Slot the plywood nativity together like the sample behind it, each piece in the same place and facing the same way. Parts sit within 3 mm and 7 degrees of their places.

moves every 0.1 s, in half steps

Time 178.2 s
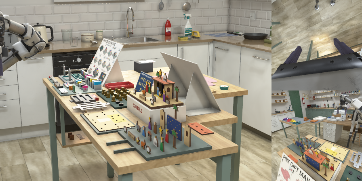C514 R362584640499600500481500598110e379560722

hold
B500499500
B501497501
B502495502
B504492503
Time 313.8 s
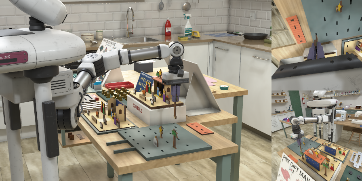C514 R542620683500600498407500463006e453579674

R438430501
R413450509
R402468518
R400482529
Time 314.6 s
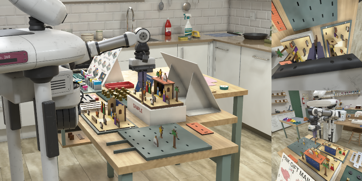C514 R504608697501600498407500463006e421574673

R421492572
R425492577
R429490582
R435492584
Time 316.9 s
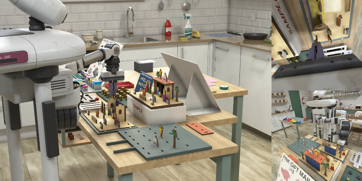C514 R471632745501600499407501463006e413589677

R500510500
R500512500
R500514500
R500514500
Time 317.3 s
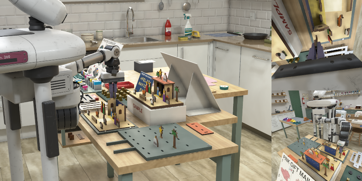C514 R471634745501600499407501463006e413590677

R500516500
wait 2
R500504500
R500502500500500500514
R500500500
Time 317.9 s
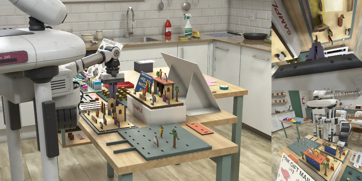C514 R471635745501600499407501462006e413591677

hold
hold
hold
hold
R500498500
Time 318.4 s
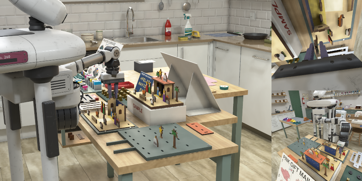C514 R471635745501600499407501462020e413591677

R500482500
R500458500
R502432499
R504418494
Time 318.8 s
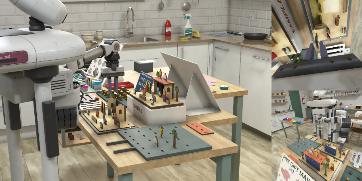C514 R471625745501600499407501463020e414587676

R515430473
R528452446
R542478423
R550496409
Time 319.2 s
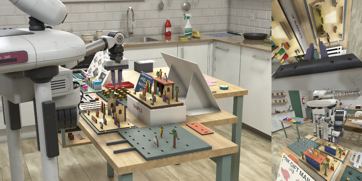C514 R478616732501600499407501463020e412581674

R554508403
R554510403
R554512403
R555512400
